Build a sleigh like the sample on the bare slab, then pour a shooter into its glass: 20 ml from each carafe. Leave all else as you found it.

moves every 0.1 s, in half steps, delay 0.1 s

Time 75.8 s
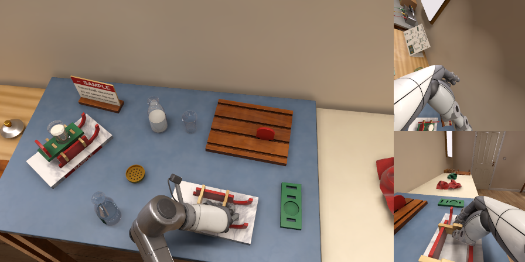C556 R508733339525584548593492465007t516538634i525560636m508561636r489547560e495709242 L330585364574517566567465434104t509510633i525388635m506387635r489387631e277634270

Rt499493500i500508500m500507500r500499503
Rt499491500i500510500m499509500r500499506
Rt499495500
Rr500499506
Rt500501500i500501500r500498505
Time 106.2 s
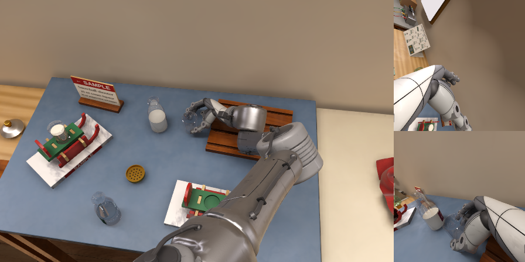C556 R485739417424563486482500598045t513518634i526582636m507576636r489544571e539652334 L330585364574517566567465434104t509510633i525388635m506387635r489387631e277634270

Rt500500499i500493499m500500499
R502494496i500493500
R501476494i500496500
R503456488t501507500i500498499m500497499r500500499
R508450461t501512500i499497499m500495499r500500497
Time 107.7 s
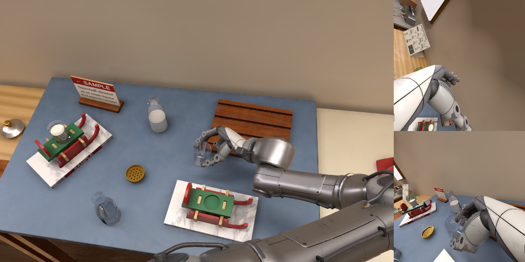C556 R494717375424564487483500598039t513520634i526575635m507574635r489545563e574634297 L330585364574517565566465434104t509510633i525388635m506387635r489387631e277635270

R520490396t501513498
R518496398t501513498r499501499
R519498404t501513498r499501499
R515506424t501513498
R507514449t501513498e504494480
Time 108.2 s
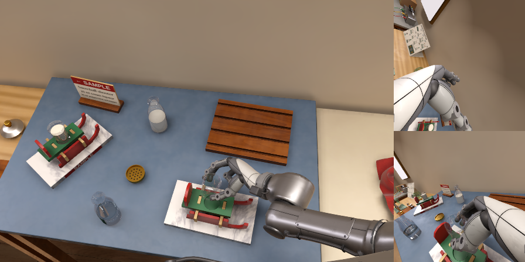C556 R500715346424564487483500598039t513520634i526575635m507574635r489546560e582629275 L330585364574517566567465434104t509510633i525388635m506387635r489387631e277635270

R502512476t501513498
Rt500513498
Rt500513498
Rt500513498
R502498496t500513498
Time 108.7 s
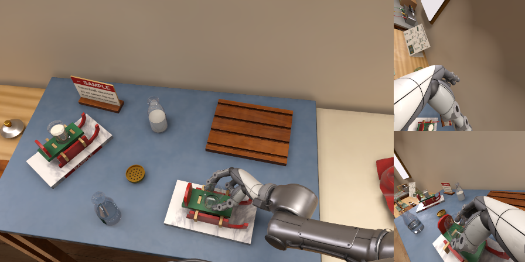C556 R501717342424563486482500598039t513520634i526575635m507574635r488546560e582628272 L330585364574517566567465434104t509510633i525388635m506387635r489387631e277635270

Rt500513498
R498500500500500498500t500513498
R494504505501500494500t500513498
R494508503501500492500t500513498
R496510500t500513498
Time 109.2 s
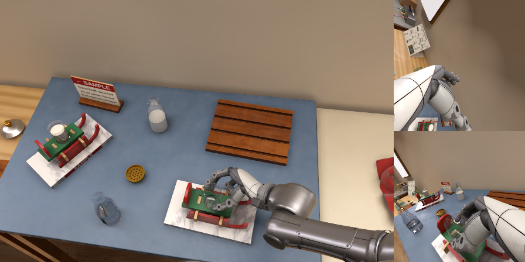C556 R500718343425565487482500598039t513520634i526575635m507574635r488546560e582629272 L330585364574517566567465434104t509510633i525388635m506387635r489387631e277634270

R498510498t500513498
R500510498t500513498m499493498
R502510498t500513498
Rt500513498
Rt500513498
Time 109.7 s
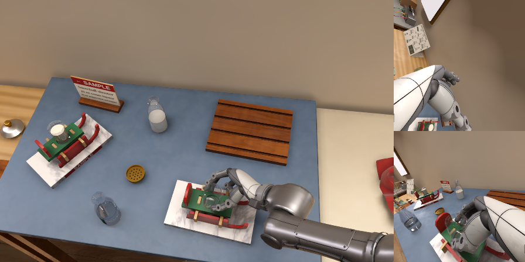C556 R500720343426566487482500598038t514520634i526575635m506573635r488546560e582632271 L330585364574517566567465434104t509510633i525388635m506387635r489387631e277634270

Rt500513498
Rt500513498
R498502496t500513498
R498498496t500513498
R498494496502500498500t500513498
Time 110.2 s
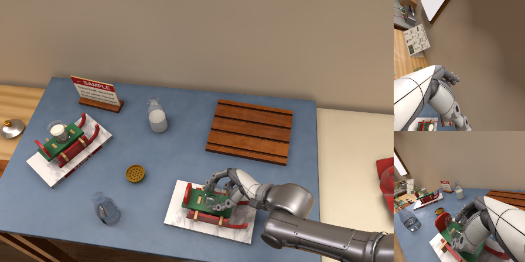C556 R500720343426566487482500598038t514520634i526574635m506573635r488546560e582632271 L330585364574517566567465434104t509510633i525388635m506387635r489387631e277635270

R498494496504500496500t500513498
R497496494506500495500t500513498
R499496494505500493500t500513498
R498496496505500493500t499513498
R498496496505500493500t499513498
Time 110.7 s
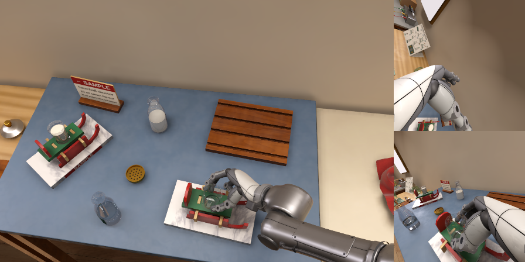C556 R500720343429570489482498598038t513520634i526574635m506573635r488546560e582634266 L330585364574517566567465434104t509510633i525388635m506387635r489387631e277634270

R498496496505500493500t499513498
R500496496505500493500t499513498i500494499
R500496498503500494500t499513498
R500498498t499513498
Rt499513498
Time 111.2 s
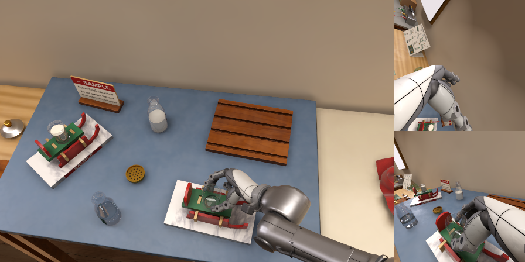C556 R500719343434574491482495598038t513520634i526574635m506573635r488546560e581639260 L330585364574517566567465434104t509510633i525388635m506387635r489387631e277634270

Rt499513498
Rt499513498
Rt499513498i499493499
R500496498502500498500t499513498
R502496500502500496500t499513498
R502496500502500496500t499513498
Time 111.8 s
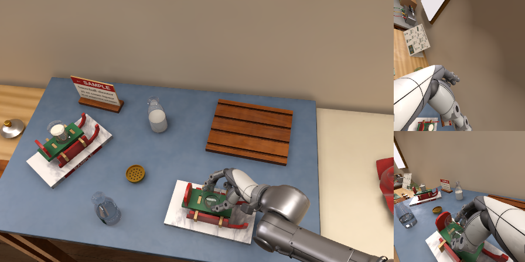C556 R500719343434575492482495598038t513520634i526574636m506573635r488546560e581639260 L330585364574517566567465434104t509510633i525388635m506387635r489387631e277634270

R502496500502500496500t499513498
R502496500502500496500t499513498
R502498500500500496500t499513498
R500502498t499513498
R500504498t499513498m501494498
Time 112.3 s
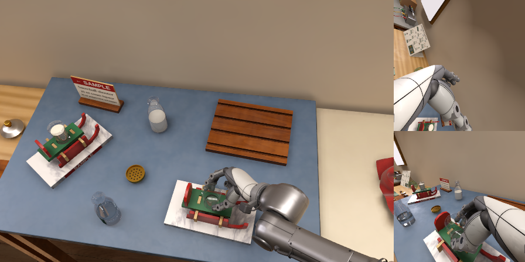C556 R500719343437577492482495598038t513519634i526574636m506573635r488546560e581640259 L330585364574517566567465434104t509510633i525388635m506387635r489387631e277634270

R500506498t499513498
R500506498t499513498
R500508498t499513498
R500508498t499513498
Rt499513498
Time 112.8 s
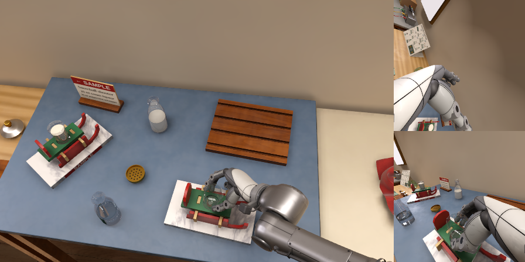C556 R500721343437577492482495598038t513519634i526574636m508573635r488546560e580641259 L330585364574517566567465434104t509510633i525388635m506387635r489387631e277634270

Rt499513498
Rt499513498
Rt499513498
R498498496t499513498
R498490496502500498500t499513498
R496486498501500494500t499513498
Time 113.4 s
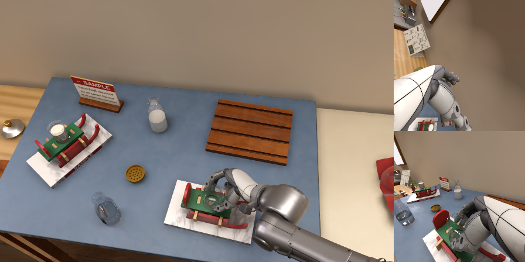C556 R501721343437577492482495598038t513519634i526574636m508573635r488546560e580641259 L330585364574517566567465434104t509510633i525388635m506387635r489387631e277635270

R496488498501500492500t499513498
R498492496501500492500t499513498
R498494496503500492500t499513498
R498494498503500492500t499513498
R498494498503500492500t499513498
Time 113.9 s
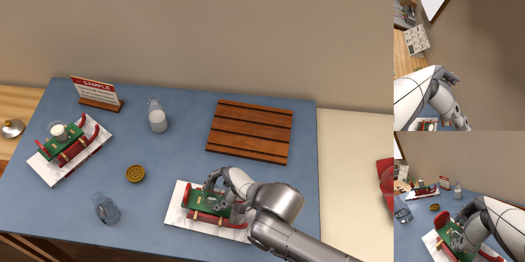C556 R500719343442581493481495598038t513519634i526574636m508573635r488546560e580643256 L330585364574517566567465434104t509510633i525388635m506387635r489387631e277634270

R498494498501500492500t499513498
R498496498501500492500t499513498
R500496500501500494500t499513498
R500496498502500496500t499513498
Rt499513498
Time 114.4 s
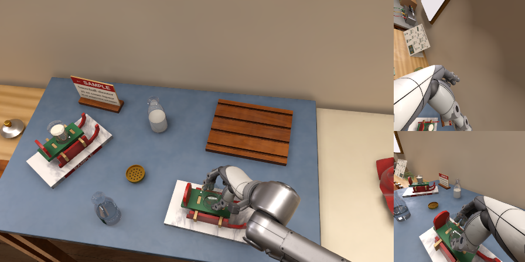C556 R500718343449586494481495598038t513519634i526574636m508573635r488546560e579646254 L330585364574517566567465434104t509510633i525388635m506387635r489387631e277634270

Rt500513498
Rt500513498
R500500498t500513498
R502502496496500502500t500513498
R502504496t500513498
R502504498t500513498
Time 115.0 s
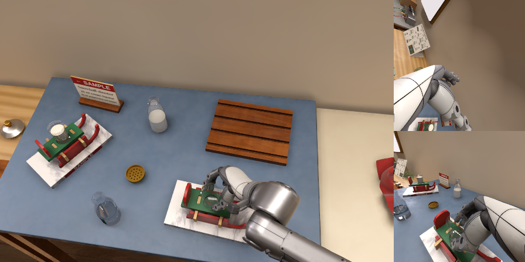C556 R500719343448585493481496598038t513519634i526574636m508573635r488546560e579646254 L330585364574517566567465434104t509510633i525388635m506387635r489387631e277635270

R502504498t500513498
R502506498t500513498
R500508498t500513498
R500508498t500513498
R500506498t500513498
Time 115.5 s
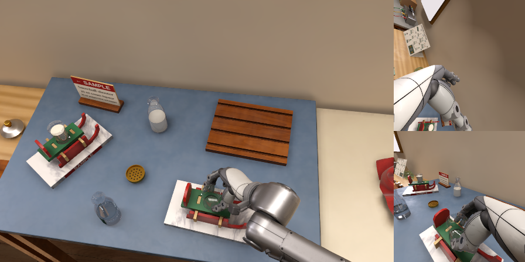C556 R500721343448585493481496598038t513519634i526574636m508573635r488546560e579646255 L330585364574517566567465434104t509510633i525388635m506387635r489387631e277634270

Rt500513498
Rt500513498
Rt500513498
Rt500513498
Rt500507499i499497499m499497499
Rt500499500i500499500m500499500
Ri500501500m500501500
hold
Rt500499500i500501500m500501500
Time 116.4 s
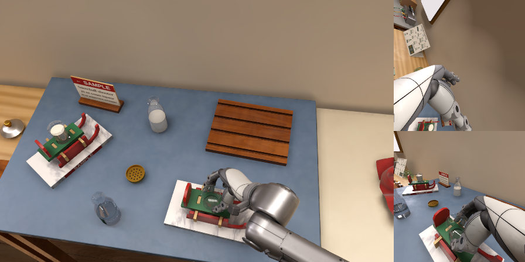C556 R500721343448585493481496598040t513518634i526574636m507574635r488546560e578647255 L330585364574517566567465434104t509510633i525388635m506387635r489387631e277634270

Ri500501500m500501500
Rt499495500i500505500m500506500r500500501
Rt499494500i500511500m500511500r500498505
Rt499492499i499513499m500513500r501497507
R500500498t499491499i499513499m499513500r501497507
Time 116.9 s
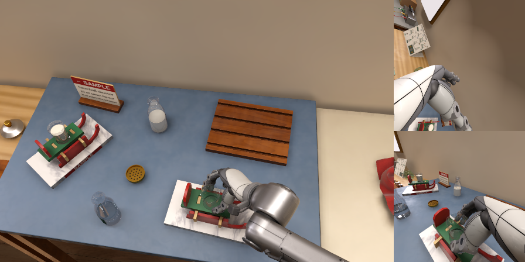C556 R500721343448585493481496598047t513515634i526578636m508578635r488546561e578647255 L330585364574517566567465434104t509510633i525388635m506387635r489387631e277635270

Rt498490500i499512500m499512500r500499506
Rt498490500i500511500m499511500r500500504
Rt499494500i500507500m500507500
Rt500499500
R506486499r500500501
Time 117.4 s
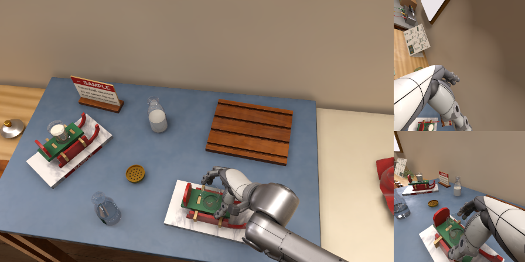C556 R500721343448585493481496598080t511501634i526598636m507597635r489543570e578647255 L330585364574517566567465434104t509510633i525388635m506387635r489387631e277635270

R516464500t500502500
R521442510500500502500
R517426528498500504500
R501432552497500508500
R479454576497500512500
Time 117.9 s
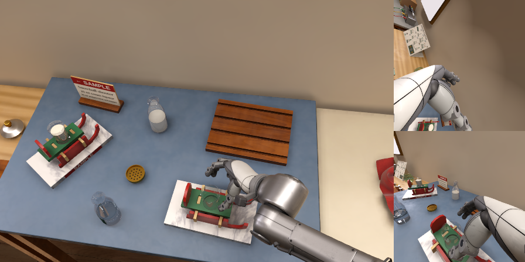C556 R503711346447584493481497598081t511502634i525600635m507599635r489543571e582636258 L330585364574517566567465434104t509510633i525388635m506387635r489387631e277635270

R465482594497500514500
R459500598496500517500
R461510598496500517500
R461520596497500514500
R461524594497500514500
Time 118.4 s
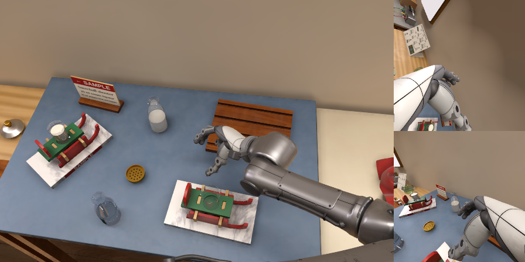C556 R494706369436576489481498598081t511502634i525600635m507599635r489543571e579636282 L330585364574517566567465434104t509510633i525388635m506387635r489387631e277634270

R461528594497502514500e455538593
R463528596497502512500e448550583
R463532596495502513500
R463534594495500515500
R463538592497500514500
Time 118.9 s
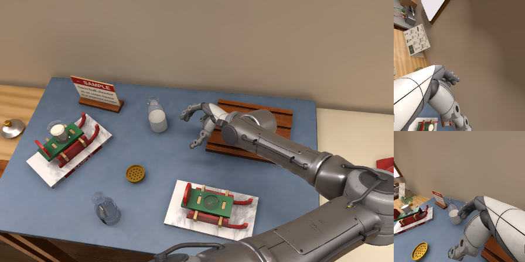C556 R484713394427567487481499598081t511502634i525600635m507599635r489543571e567647305 L330585364574517566567465434104t509510633i525388635m506387635r489387631e277634270

R463540590497502512500
R464538588497502512500
R467536576497502510500
R474528559499502508500
R485518536500502504500
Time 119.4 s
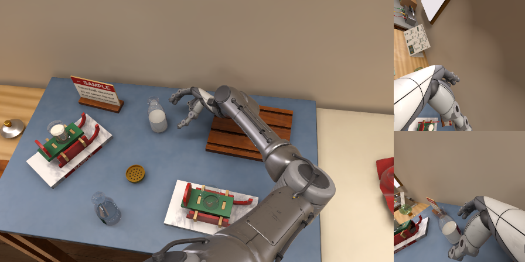C556 R474723417419556484481500598081t511502634i525600635m507599635r489543571e542667321 L330585364574517566567465434104t509510633i525388635m506387635r489387631e277634270

R495508515500502502500
hold
hold
hold
R502498498
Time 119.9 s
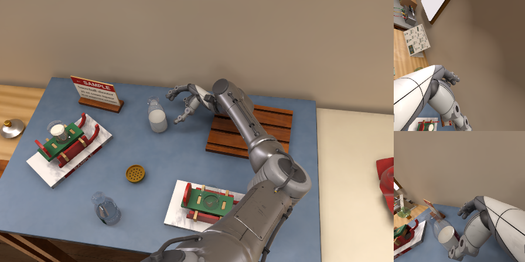C556 R471725422417554485482500598081t511502634i525600635m507599635r489543571e535669325 L330585364574517566567465434104t509510633i525388635m506387635r489387631e277635270

hold
R502496498
hold
hold
hold
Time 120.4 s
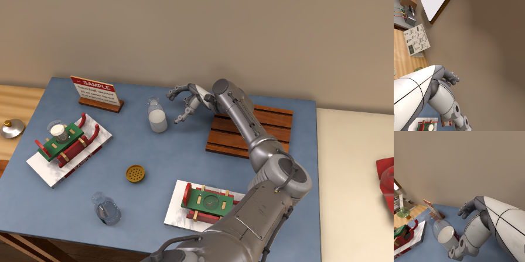C556 R471725423417554485482500598081t511502634i525600635m507599635r489543571e535669325 L330585364574517566567465434104t509510633i525388635m506387635r489387631e277635270

hold
R482510496t501504500i500496500m500496500
R463522494t501506500i500495500m500495500
R453528491i500495500m500495500
R455528490t501506500i500495500m500495500e471512509
R459526490t501505500i500495500m500495500
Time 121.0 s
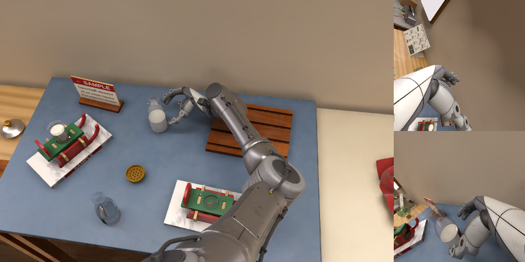C556 R465729422417554485482500598072t511507634i525595635m507595635r489543571e531671325 L330585364574517566567465434104t509510633i525388635m506387635r489387631e277635270

R465522491t501505500i500495500m500495500
R479514492t501505500i500495500m500495500
R493502495t501504500i500495500m500495500
Rt501504500i500495500m500495500
Rt501504500i500495500m500495500
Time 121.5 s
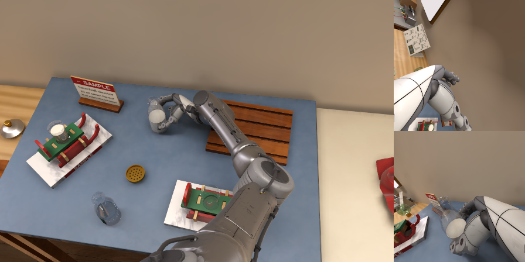C556 R458734420417554485482500598057t513514634i525588635m507587635r489543571e527674326 L330585364574517566567465434104t509510633i525388635m506387635r489387631e277635270

R502498498t500499500i500495500m501500500
Rt500501500i500499500m500499500
Rt501510500i500496500m500495499r500500499
Rt501520498i499493499m499491498r500500497
Rt502525496i499489498m500489497
